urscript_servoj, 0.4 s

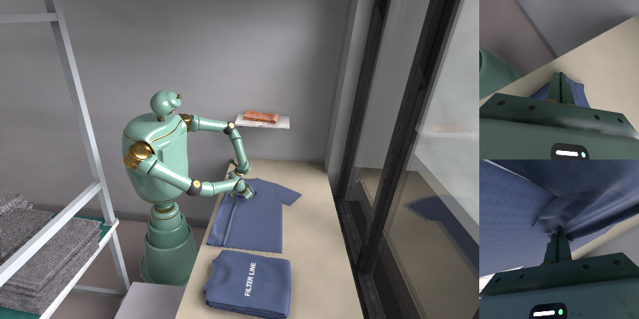R joints 58 -10 -79 47 73 -44 17, 514 191 824, 24 60 -76, -75 61 25, 3. L joints 81 43 -123 86 126 -111 49, 322 376 820, -58 41 -70, 57 82 1, 2. Torso joints 364. Base. Camera 884 -1257 1877, -26 84 -47, 96 30 1
servoj([1.0147, -0.1826, -1.3763, 0.8140, 1.2806, -0.7695, 0.2946]) # right
rq_move(249) # right
servoj([1.4132, 0.7418, -2.1434, 1.5039, 2.2066, -1.9456, 0.8500]) # left
rq_move(250) # left
set_torso([0.364])
set_base([0.000, 0.000, 0.0000])

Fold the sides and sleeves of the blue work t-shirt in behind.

servoj([1.0138, -0.1851, -1.3763, 0.8095, 1.2797, -0.7677, 0.2932]) # right
rq_move(254) # right
servoj([1.4139, 0.7383, -2.1439, 1.4995, 2.2090, -1.9468, 0.8504]) # left
rq_move(249) # left
